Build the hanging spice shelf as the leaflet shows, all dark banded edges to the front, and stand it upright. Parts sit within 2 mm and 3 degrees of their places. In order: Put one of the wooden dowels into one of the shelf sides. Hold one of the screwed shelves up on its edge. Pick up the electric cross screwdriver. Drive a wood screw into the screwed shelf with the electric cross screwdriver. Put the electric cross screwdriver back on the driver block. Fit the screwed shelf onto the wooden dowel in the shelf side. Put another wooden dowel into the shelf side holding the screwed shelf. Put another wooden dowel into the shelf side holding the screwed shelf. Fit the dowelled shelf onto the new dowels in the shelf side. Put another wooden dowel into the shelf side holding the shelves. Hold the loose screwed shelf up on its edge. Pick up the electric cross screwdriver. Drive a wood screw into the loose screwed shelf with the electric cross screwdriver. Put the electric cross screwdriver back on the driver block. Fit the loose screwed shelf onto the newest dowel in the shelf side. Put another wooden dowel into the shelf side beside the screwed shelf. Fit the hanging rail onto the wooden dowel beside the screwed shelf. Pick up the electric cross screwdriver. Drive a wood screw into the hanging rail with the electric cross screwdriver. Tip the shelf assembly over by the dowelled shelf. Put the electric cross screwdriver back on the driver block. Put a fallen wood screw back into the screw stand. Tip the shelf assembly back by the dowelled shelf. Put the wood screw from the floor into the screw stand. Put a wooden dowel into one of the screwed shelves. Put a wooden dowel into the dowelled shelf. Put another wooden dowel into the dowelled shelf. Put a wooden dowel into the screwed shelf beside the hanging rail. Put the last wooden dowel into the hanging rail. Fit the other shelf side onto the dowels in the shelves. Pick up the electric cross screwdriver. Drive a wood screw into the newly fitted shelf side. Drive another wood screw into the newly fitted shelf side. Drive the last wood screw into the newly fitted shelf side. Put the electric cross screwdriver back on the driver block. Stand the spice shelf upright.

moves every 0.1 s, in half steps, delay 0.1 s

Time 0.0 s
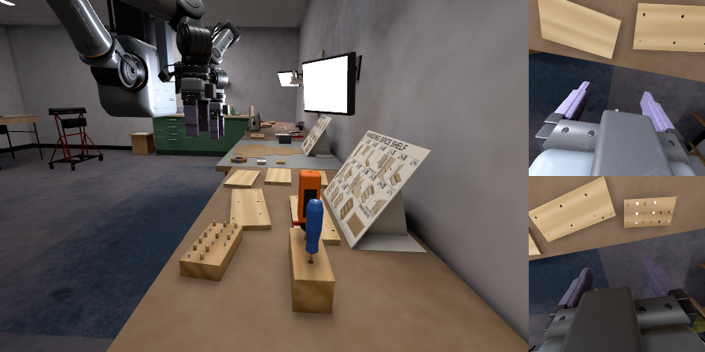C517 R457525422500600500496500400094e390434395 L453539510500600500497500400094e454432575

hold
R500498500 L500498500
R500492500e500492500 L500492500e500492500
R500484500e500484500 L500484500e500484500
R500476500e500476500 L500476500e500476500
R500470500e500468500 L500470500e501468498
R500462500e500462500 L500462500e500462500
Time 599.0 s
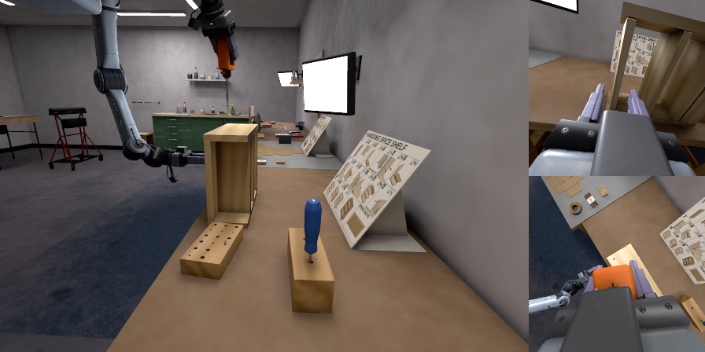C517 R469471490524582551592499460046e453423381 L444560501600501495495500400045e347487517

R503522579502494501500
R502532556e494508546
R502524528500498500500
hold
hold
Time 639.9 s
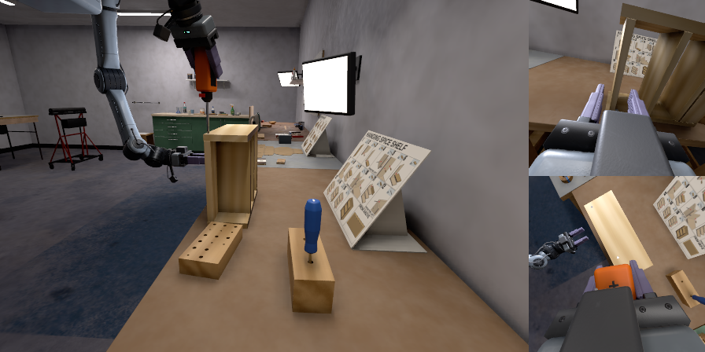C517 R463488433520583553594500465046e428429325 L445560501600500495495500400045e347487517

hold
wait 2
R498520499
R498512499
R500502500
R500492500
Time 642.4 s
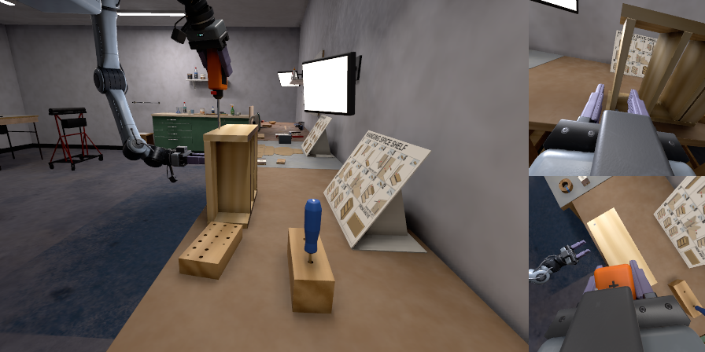C517 R468486448522582552593500462046e438431339 L444560501600501495495500400045e347487517

R500506500
R501506498
R500504500
R500506500
R500510500
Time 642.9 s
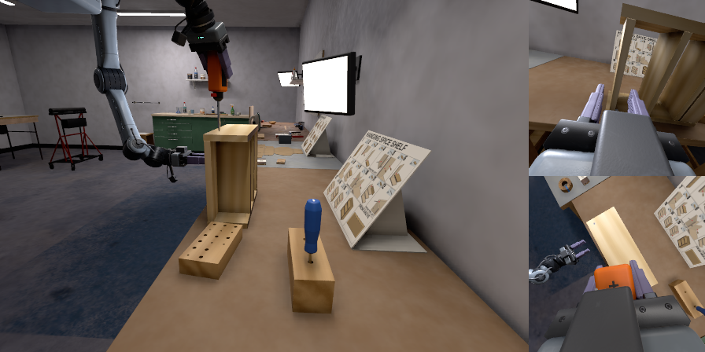C517 R468487448522583552593500462046e438431340 L444560501600501495495500400045e347487517

hold
hold
hold
R500510500
R500516500
R500520500
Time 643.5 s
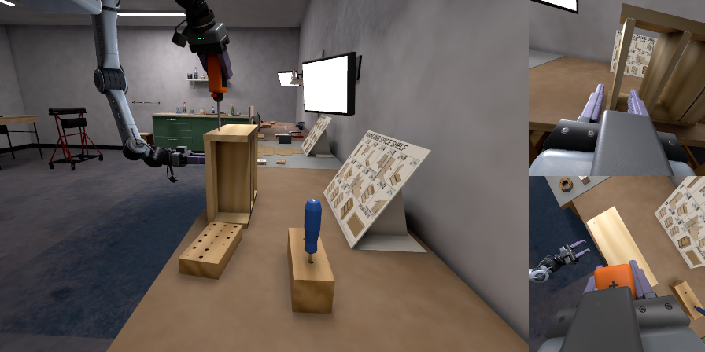C517 R468488448521582552593500463046e438432340 L444560501600500495495500400045e347487517

R498524499
R498526499
R498528499
hold
hold
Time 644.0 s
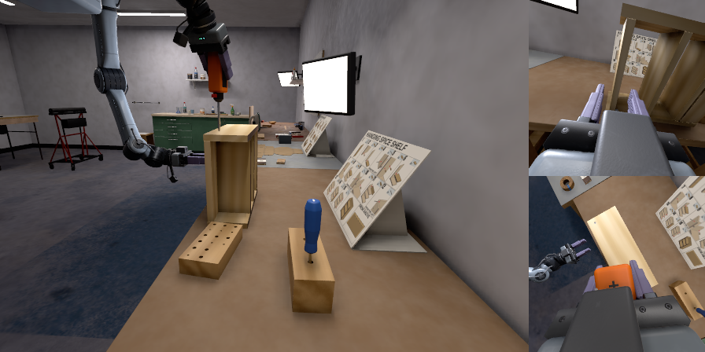C517 R468488448520583553593500464046e438432340 L445560501600500495495500400045e347487517

R498528499
hold
hold
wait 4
R498518499
R498510499
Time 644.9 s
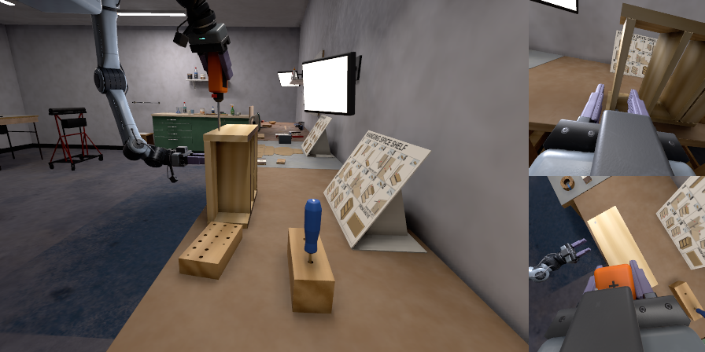C517 R468488448520583553594500465046e438432340 L445560501600500495495500400045e347487517

R500502500
R500490500
R501464498
R505446494500504500500
R529460472500514500500
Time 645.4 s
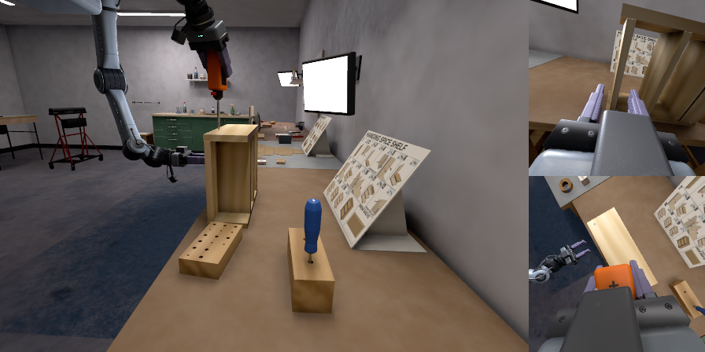C517 R468483448522582552592500462046e439429339 L444560501600501495495500400045e347487517

R551486447500526500500
R562506434500534500500e479490464
R565516431500536500500e479492466
R565522431500536500500
R564522429500536500500
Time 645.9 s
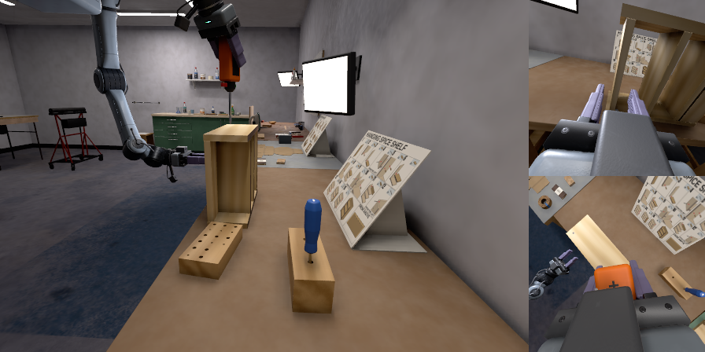C517 R482482433535582545579500438046e434427331 L444560501600501495495500400045e347487517

R563522428501536498500
R564522429501536498500
R564522429500536500500
R564522429500536500500
R562526430498534499500
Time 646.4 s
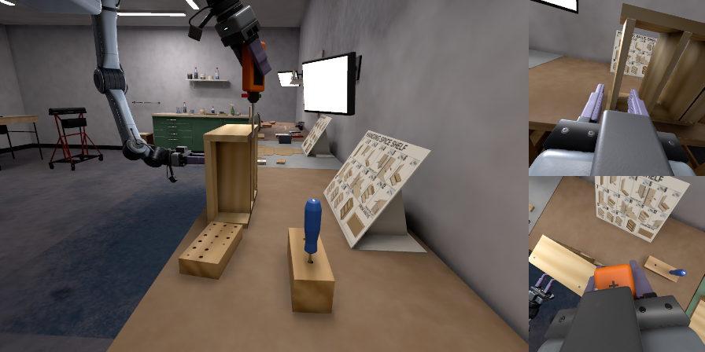C517 R500489413548582530553500415046e429428327 L444560501600501495495500400045e347487517

R560532429500534500500e498502499
R558542432500534500500
R557554436500534500500
R549568443500530500500
R544576448500526500500
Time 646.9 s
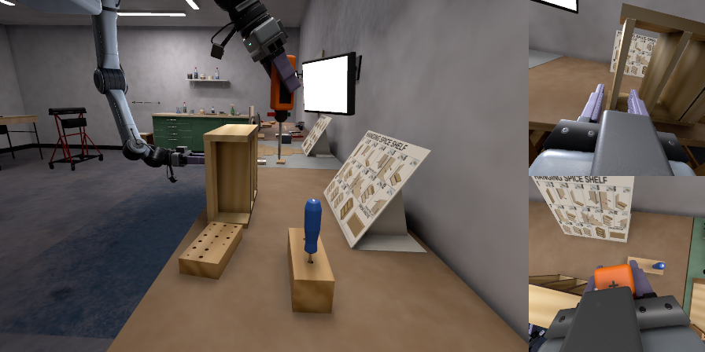C517 R517501394555582513523500403046e429432329 L444560501600501495495500400045e347487517

R540582452498522499500
R535582459500520500500e507528528
R530582463500520500500e510528531
R529580467500518500500e508530535
R522574477501512498500e506532534
